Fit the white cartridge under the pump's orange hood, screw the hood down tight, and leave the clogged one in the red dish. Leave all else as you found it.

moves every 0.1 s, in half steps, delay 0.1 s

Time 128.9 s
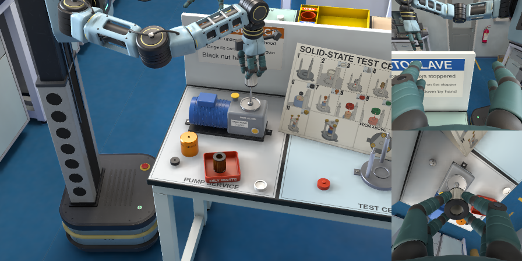C541 R528745601499600499530500405014t519485630i519516630m481515630r481484630e457702575 L492734693475511404403500525112t519566631i519434631m481434631r481566631e432749756

R496524500
R496546500
R496562498i501470484m501471484r501530483
R496574498i501470484m501471484r501530483
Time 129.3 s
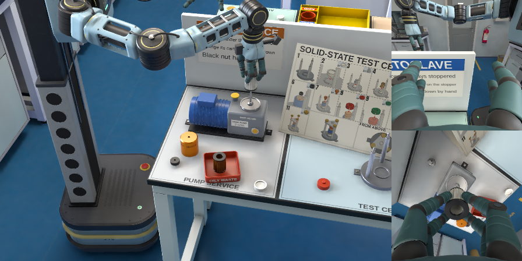C541 R528750601499600499530500405014t519485630i519516630m481515630r481484630e456704575 L492734693475511404403500525112t519566631i519434631m481434631r481566631e432749756

R498574498i501470484m501471484r501530483
R496562500i501470484m501471484r501530483
R496546500i501470484m501471484r501530483
R496534500502500498500i501470484m501471484r501530483
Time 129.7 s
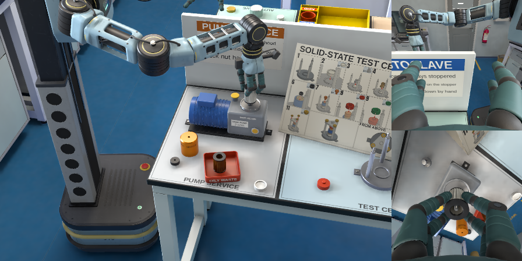C541 R528763601499600499530500405014t519485630i519516630m481515630r481484630e456709576 L492734693476511404403500525112t519566631i519434631m481434631r481566631e432749756

R498528500i501470484m501471484r501530483
R498524500i501470484m501471484r501530483
R498524500i501470484m501471484r501530483
Ri501470484m501471484r501530483
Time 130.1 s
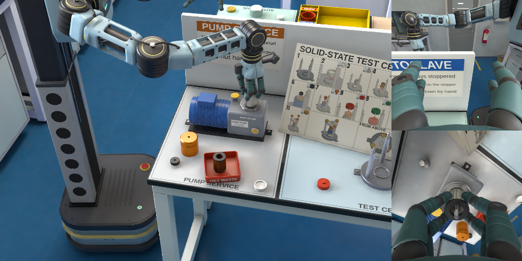C541 R528766601500600500530500404014t519485630i519516630m481515630r481485630e455711576 L492734693476511404403501525112t519566631i519434631m481434631r481566631e432749756

Rt499519491r500529484
R498516498
R498512498
R498506498
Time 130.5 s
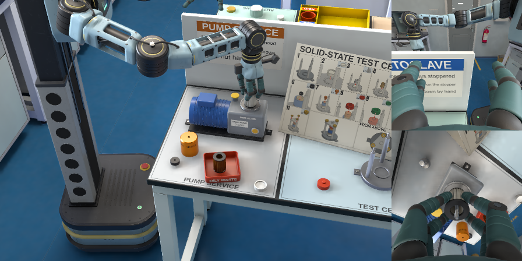C541 R528766601501600500530500405014t519485630i519516630m481515630r481485630e455711576 L492734693475511404403501525112t519566631i519434631m481434631r481566631e433748756

R498502498
hold
R496502500
hold
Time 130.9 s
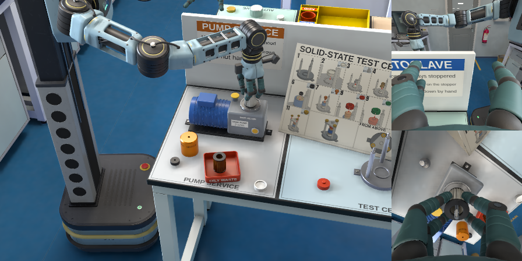C541 R528766601500600500530500405014t519485630i519516630m481515630r481485630e455711576 L492734693476511404403500525112t519566631i519434631m481434631r481566631e433749756

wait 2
Rt500510496i500484493m500484493r500516493
Rt500501500i500499500m500501500r500499500
Rt500498500i500502500m500502500r500498500
Rt500496500i500503500m500503500r500496500
Rt499490500i500509500m500509500r500491500
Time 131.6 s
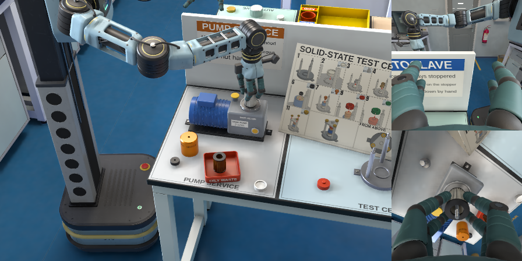C541 R528766601500600500530500405019t520483630i519518631m481518630r481482630e455711576 L492734693476511404403500525112t519566631i519434631m481434631r481566631e433749756

Rt499488501i500511501m500511501r500488501
R498500498i500512501m500511501r500491501
Rt500497501i500505501m500504501r500496501
R498490500500500498500i500501500m500501500
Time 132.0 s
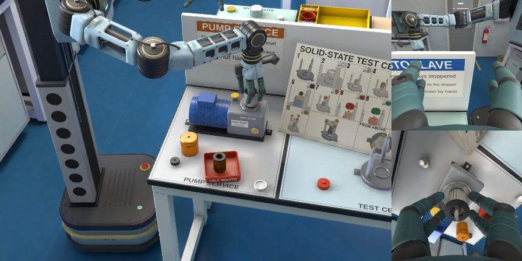C541 R528767601500600500530500405042t519472631i519530631m481529631r481472631e455711576 L492734693475511404403500525112t519566631i519434631m481434631r481566631e432749756

R496480500502500496500i500498500m500499500
R492462497503500488500
R481440494506500479500i500499500
R477440492506502479500e465502451
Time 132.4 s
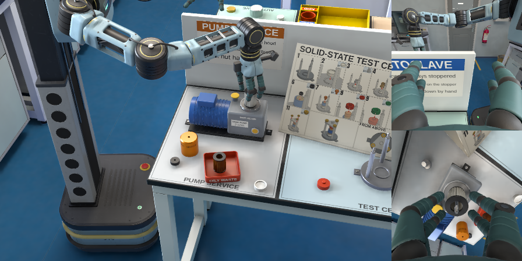C541 R527763601505600501530500405040t519472631i519528631m481528631r481472631e454710573 L492734693475510404403500525112t519566631i519434631m481434631r481566631e432749756

R482460496e476528480
R492484499502500496500e493550513
Re501558530
R500500500500500500500e501560536
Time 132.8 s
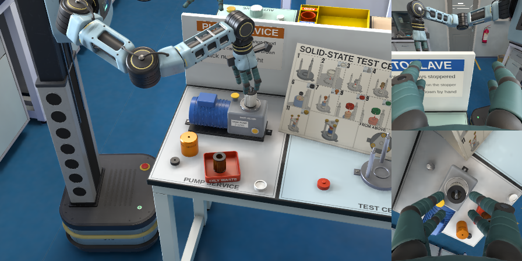C541 R525756600512599504529500404040t519472631i519528631m481528631r481472631e449714568 L492734692476511404403501525112t519566631i519434631m481434631r481566631e433749756

Re502558540
R494500499t500498500i500502500m500502500r500498500e500556544
R467498487503502490500t500486500i500514500m500514500r500486500e470560507
R429494472506502477500t500481500i500519500m500519500r500482500e422560455
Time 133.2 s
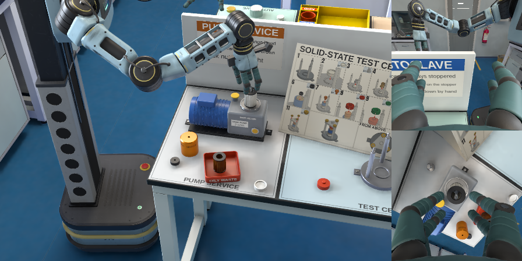C541 R525756600513599504529500404042t519471631i519529631m481529631r481471631e449724574 L492734693476511404403500525112t519566631i519434631m481434631r481566631e433749756

R398494457509502467500e378554415
R381496453509502463500e348536404
R381510455511502465500e333516409
R386522460511500467500e322498422
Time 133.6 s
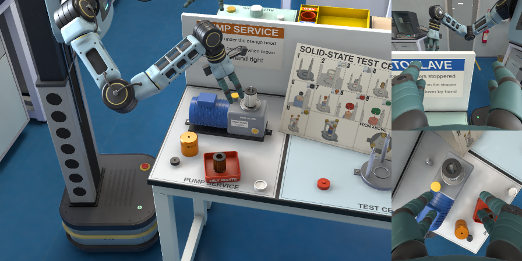C541 R509755593533594509528499404077t519453631i519546631m481546631r481455631e430734563 L492734692475511404403500525112t519566631i519434631m481434631r481566631e432749756

R395538468511500467500r500499500e317504455
R401550471509500465500e312528503
R407564470509500465500e308544548
R409576466509502465500e308538578
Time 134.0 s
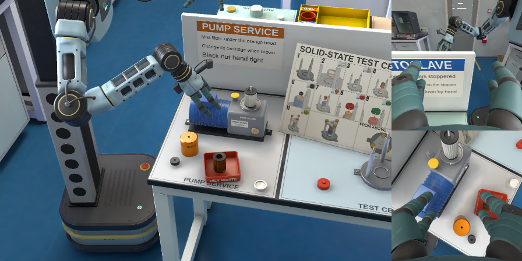C541 R491762587552584515528500404078t519453631i519547631m481547631r481454631e397737554 L492734692475511404403500525112t519566631i519434631m481434631r481566631e433749756

R410586464511502463500
R412590464511502463500
R416588466509504463500
R423582469507504467500
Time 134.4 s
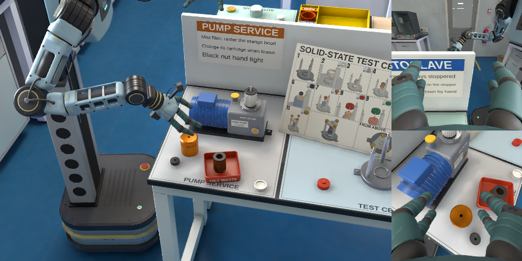C541 R476777581569569521528501404078t519453631i519547631m481547631r481454631e365741568 L492734693475511404403500525112t519566631i519434631m481434631r481566631e433749756

R435570472505504471500e432470548
R452550476504504480500e459486540
R468532485503502486500e479498530
Re491502515
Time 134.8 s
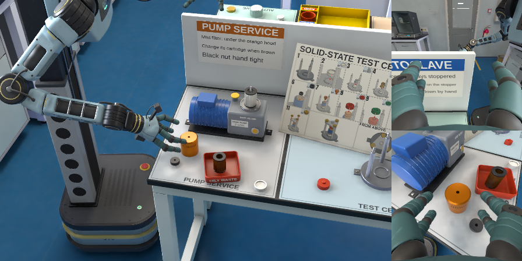C541 R466789576581555521525500403078t519453631i519547631m481547631r481454631e350735579 L492734692475511404403500525112t519566631i519434631m481434631r481566631e433749756

R494504499500500498500
hold
hold
hold
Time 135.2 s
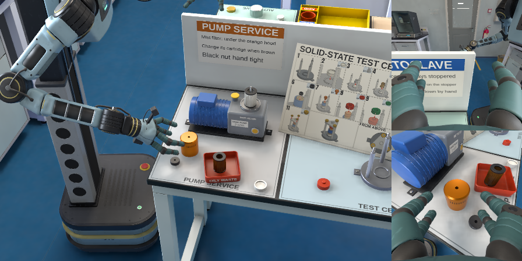C541 R465789576581555521525500403078t519453631i519547631m481547631r481454631e349736580 L492734692475511404403500525112t519566631i519434631m481434631r481566631e433749756

R509506505t500505500i500496500m500496500r500504500
R521514508
R537524511i500496500m500496500
R545530512t500502500i500496500m500496500r500504500
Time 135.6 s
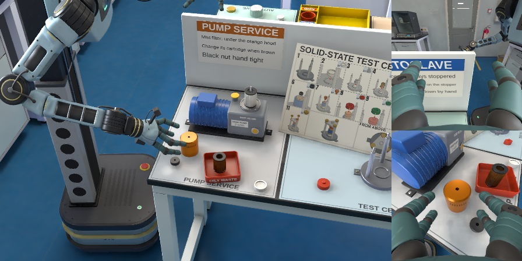C541 R467791577581555521525500403071t519457631i519544631m481544631r481456631e351737579 L492734693476511404403500525112t519566631i519434631m481434631r481566631e433749756

R543530512t500507500i500489500m500489500r500511500
R533524509t500503500i500496500m500496500r500504500
R519514506t500498500i500502500m500502500r500498500
hold
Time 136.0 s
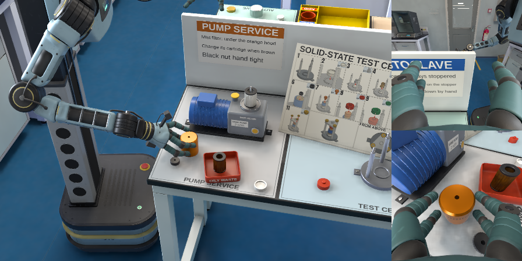C541 R475796578581555521525500403060t519462631i519538631m481538631r481463631e357743578 L492734692476511404403500525112t519566631i519434631m481434631r481566631e433749756

hold
Rt500505500i500496500m500495500r500504500
Rt500505500i500496500m500495500r500504500
R500498500t500505500i500496500r500504500
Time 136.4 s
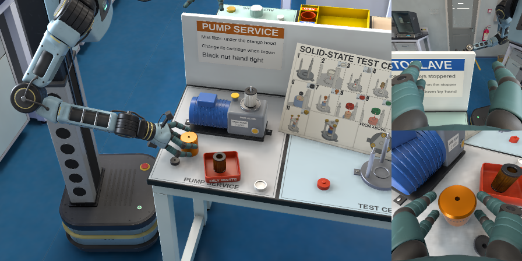C541 R475797579581555521525500403063t519461631i519540631m481539631r481461632e358744578 L492734693476511404403500525112t519566631i519434631m481434631r481566631e433749756

Rt500505500i500495500m500495500r500505500
Rt500505500m500495500r500505500
Rt500505500i500495500m500495500r500505500
Rt499500500i500495500m500500499r500505500
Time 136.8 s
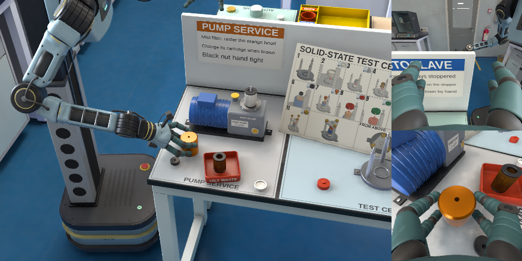C541 R476796579581555521525500403053t519466631i519535632m481535631r481466632e359744578 L492734693475511404403500525112t519566631i519434631m481434631r481566631e433749756

Rt500501499i500498499m500498499r500502499
Rt500506499i500492499m500490499r500508499
Rt500511498i500485497m500483497r500515497
R498498500t500513498i500481496m500480496r500520496
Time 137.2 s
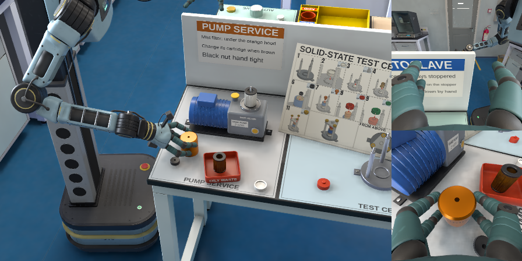C541 R476796579581555521525500403050t519467631i519533631m481534631r481467631e359744578 L492734692475511404403500525112t519566631i519434631m481434631r481566631e433749756

R498492500
R498482500
R498468500m500480496
R498458500
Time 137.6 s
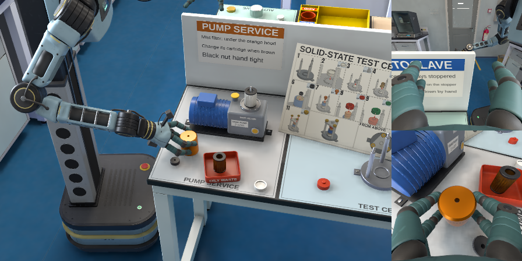C541 R476794578581555521525500403048t519468631i519533631m481533631r481468631e358743578 L492734692475511404403500525112t519566631i519434631m481434631r481566631e433749756

R498458500
R498466502
hold
R498492500
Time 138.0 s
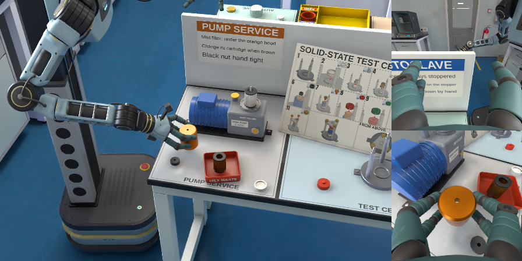C541 R476788578581555521525500403048t519468631i519533631m481533631r481468631e357742578 L492734693475511404403500525112t519566631i519434631m481434631r481566631e433749756

hold
hold
R504490504
R511476507500498500500
R523454512500494500500
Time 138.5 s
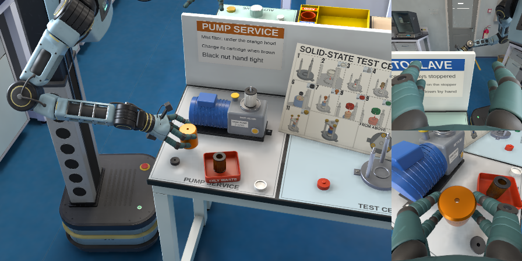C541 R476787579581555521525500403048t519468631i519533631m481533631r481468631e357742578 L492734692475511404403500525112t519566631i519434631m481434631r481566631e433749756

R536434515500492500500
R548414520498488500500e545512470
R554402523498488502500
R557396525498486502500
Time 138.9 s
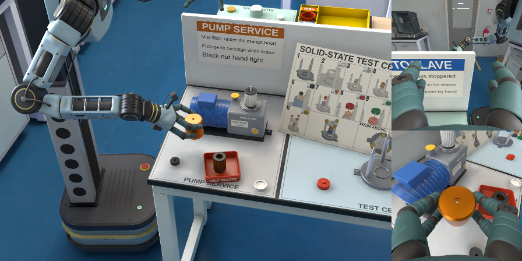C541 R483775582579555525531500405048t519468631i519533631m481533631r481468631e364744573 L492734692476511404403500525112t519566631i519434631m481434631r481566631e433749756

R559394525500486500500
R561396527500486500500
R565402528500486500500
R575414533498486500500
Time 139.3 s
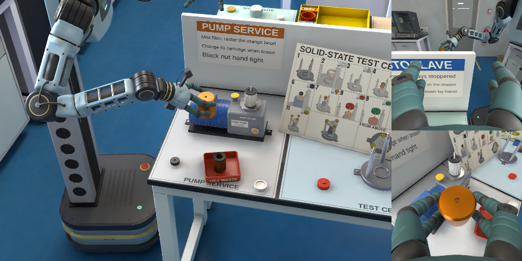C541 R492759586577556531538500407048t519468631i519533631m481533631r481468631e375744565 L492734692476511404403500525112t519566631i519434631m481434631r481566631e433749756

R586430538500486500500e624478454
R596452541500486502500e630480472
R603474545500488502500e628488494
R601492545500488500500e618496511
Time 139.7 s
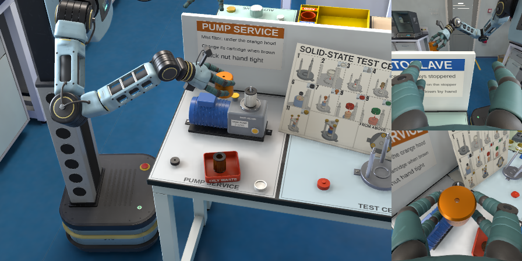C541 R510746593572558538546500411048t519468631i519532631m481533631r481468631e402739556 L492734692476511404403500525112t519566631i519434631m481434631r481566631e433749756

R590502542500488498500e603502525
R567506532500490498500e575504527
R544504522e550504523
R521504514
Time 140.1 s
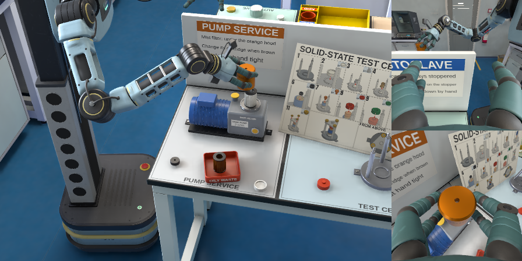C541 R524746599570558542551500414048t519468631i519532631m481533631r481468631e415739559 L492734692476511404403500525112t519566631i519434631m481434631r481566631e433749756

hold
R500500504500500500500
hold
hold
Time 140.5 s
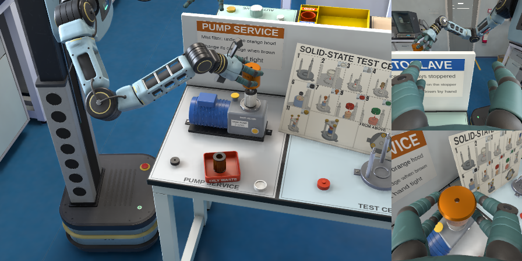C541 R527746601570558543552500415048t519468631i519532631m481533631r481468631e418740561 L492734692476511404403500525112t519566631i519434631m481434631r481566631e433749756

R496508502
R496522500
R496542500
R496560500
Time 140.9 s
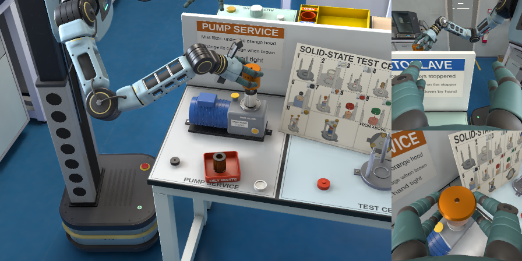C541 R527748601569558543552500415048t519468631i519532631m481533631r481468631e418740561 L492734693475511404403500525112t519566631i519434631m481434631r481566631e433749756

R498570500
R498570500
R498554500
R496538502
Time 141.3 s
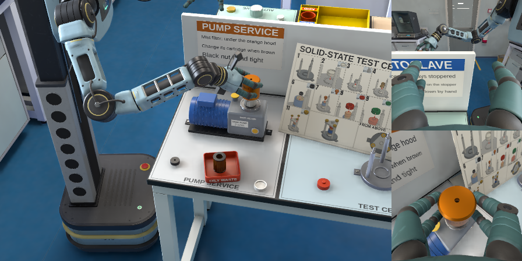C541 R527759601569558543552500415048t519468631i519532631m481533631r481468631e415743562 L492734692476511404403500525112t519566631i519434631m481434631r481566631e433749756

R496526500
R496520500
R498518500
R498516500
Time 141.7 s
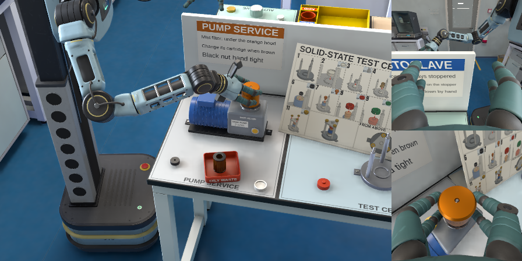C541 R527765601569558543552500415048t519468631i519532631m481533631r481468631e414744563 L492734692475511404403500525112t519566631i519434631m481434631r481566631e433749756

R498510500
hold
hold
Rt500506499i500491499m500490499r500510498
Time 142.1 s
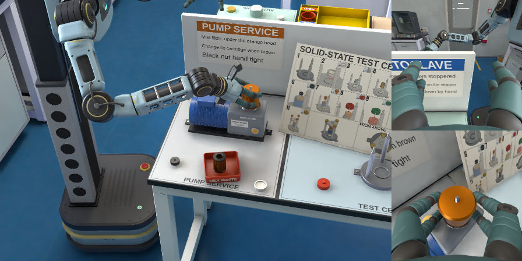C541 R527767601570558543552500415048t519468631i519532631m481533631r481468631e413745564 L492734693475511404403500525112t519566631i519434631m481434631r481566631e433749756

Rt499500500i500499500m500501500r500499500
Rt500498500i500502500m500502500r500498500
Rt500496500i500504500m500504500r500496500
Rt500491500i500509500m500509500r500491500
Rt500491500m500508500r500491500
Rt500495500i500505500m500504500r500494500
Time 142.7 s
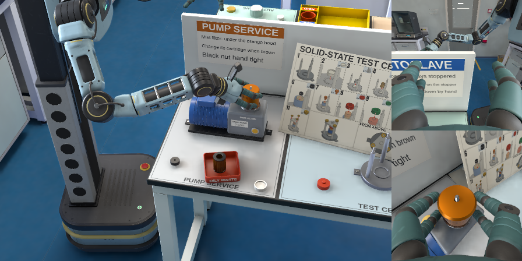C541 R527768601569558543552500415062t519461631i519539631m481540631r481461631e413745564 L492734692475511404403500525112t519566631i519434631m481434631r481566631e433749756

Rr500498500
R494494499498500502500
R485486493497502506500e500498496
R468472483495506513500
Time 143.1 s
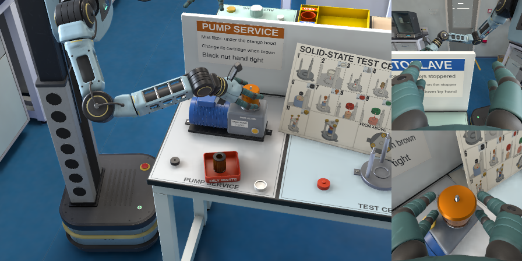C541 R527768601569558542552500415068t519458631i519542631m481542631r481458631e413745564 L492734693476511404403500525112t519566631i519434631m481434631r481566631e433749756

R447460471492510523500
R428470460489514531500t500512500i500488500m500488500r500511500
R413498452487516537500
R407526446486516539500t500512500i500488500m500488500r500511500
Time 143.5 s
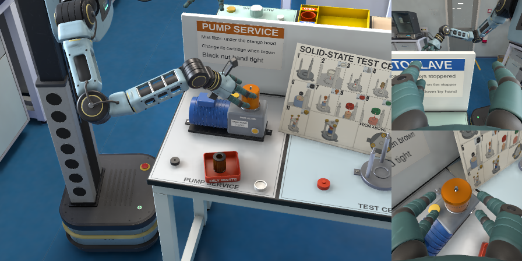C541 R519763596564568536548502412063t519461631i519540631m481540631r481460631e410741559 L492734693475511404403500525112t519566631i519434631m481434631r481566631e433749756

R405544445486516541500t500511500i500488500m500488500r500512500e457468470
R405554447486516541500t500502499i500496499m500497499r500504499e460472476
R403556447486518541500t500506499i500490498m500490498r500510498e462474479
R403558447486518541500t500501500i500498499m500498499r500503499
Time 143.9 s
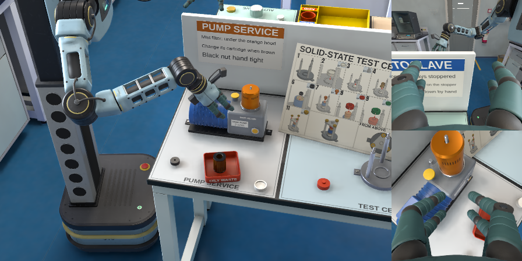C541 R500770585547585523536505407036t519474631i519526631m481527631r481473631e400733552 L492734692475511404403500525112t519566631i519434631m481434631r481566631e433749756

R405558447486518541500t500506499i500492498m500491498r500509498
R405558447486518543500t500502501i500500501m500499501r500501501
R405558447484518544500t500503499i500495499m500495499r500505499
R407556446484516542500t500498501i500502501m500502501r500498501
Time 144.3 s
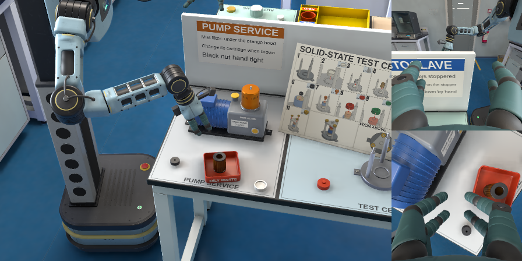C541 R484781575526596511524505403026t519479631i519521630m481521630r481479630e395728548 L492734692475511404403500525112t519566631i519434631m481434631r481566631e433749756

R409554450486516539500t500499501e483486494
R422546457489514533500t500499501m500502501r500498501
R441534469492510525500
R464520481494506517500
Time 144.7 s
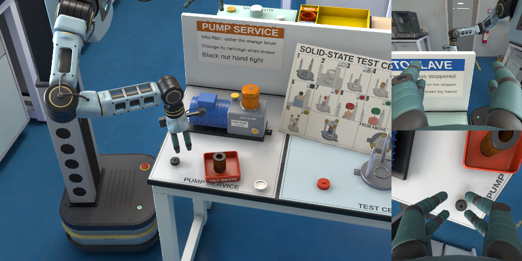C541 R470789567507600503516502401028t519478631i519521631m481522631r481478631e392726548 L492734692475511404403500525112t519566631i519434631m481434631r481566631e433749756

R481510492
hold
hold
R498498500
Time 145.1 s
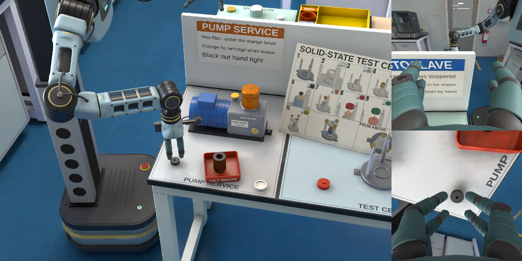C541 R465792565500600500513500401028t519478631i519522631m481522631r481478631e392726547 L492734692476511404403500525112t519566631i519434631m481434631r481566631e433749756

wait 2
R498508500t500501500
R496520500t500505498i500494498m500494498r500507498
R496536500t500503500i500497500m500497500r500503500
R496546500t500506499i500492498m500492498r500508498
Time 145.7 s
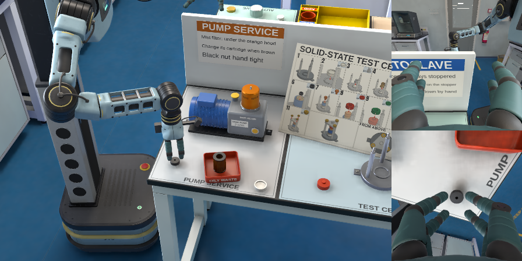C541 R465794565500600500513500401025t519479631i519521630m481521631r481479631e392726547 L492734692476511404403500525112t519566631i519434631m481434631r481566631e433749756

R496546500t500500501i500500501m500500501r500499501
R498536502
R496520502r500497501
hold
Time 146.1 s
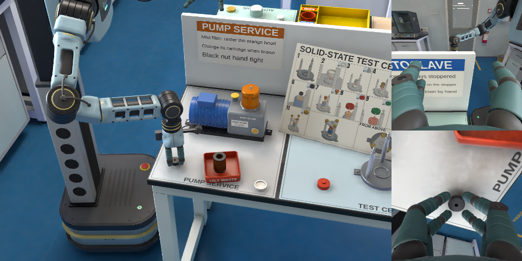C541 R465802564500600500513500401019t519482631i519517630m481517630r481482631e392729549 L492734692476511404403500525112t519566631i519434631m481434631r481566631e433749756

hold
Rt500505500i500496500m500496500r500505500
hold
Rt500506500i500496500m500495500
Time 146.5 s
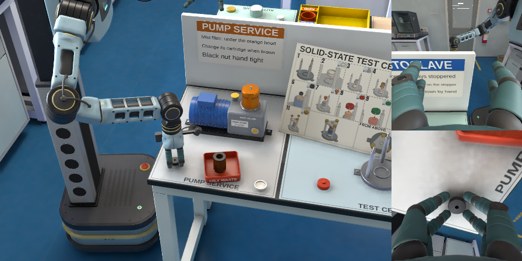C541 R465803565500600500513500401019t519482631i519518631m481518631r481482631e392729549 L492734692476511404403500525112t519566631i519434631m481434631r481566631e433749756

Rt500506500i500496500m500495500r500505500
Rt500504500i500496500m500495500r500505500
Ri500496500
Rt500505498i500495498m500494498r500505498
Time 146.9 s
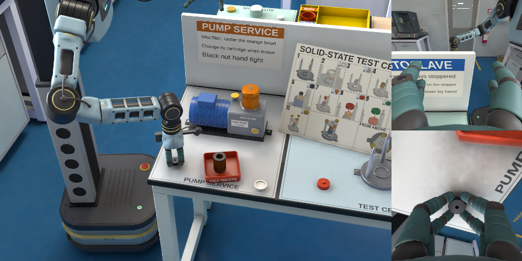C541 R465803565500600500513500401007t519489631i519513631m481512631r481488631e392729549 L492734692475511404403500525112t519566631i519434631m481434631r481566631e433749756

Rt500510495i500487494m500486493r500513493
Rt500514493i500481490m500480490r500520490
R498492500i500483491m500483491r500517491
R498484500t499512494i500482490m500481490r500518490
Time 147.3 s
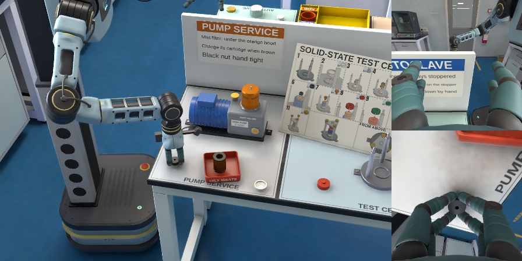C541 R465803565500600500513500401000t519494629i519509629m481508630r481492629e392729549 L492734692475511404403500525112t519566631i519434631m481434631r481566631e433749756

R498472500i500482490r500518490
R500464500e498492496
R500464502e500492496
R498472502
